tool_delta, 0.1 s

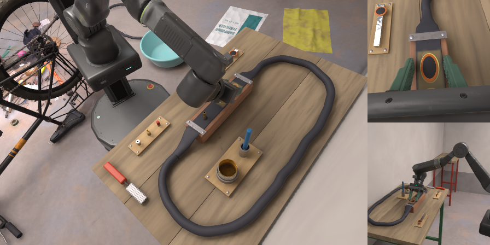R 94 591 495, 50 67 55, 74 0 -67, 45. Camera 1462, -9 84 53, 99 11 0

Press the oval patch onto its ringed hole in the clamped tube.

R505495495
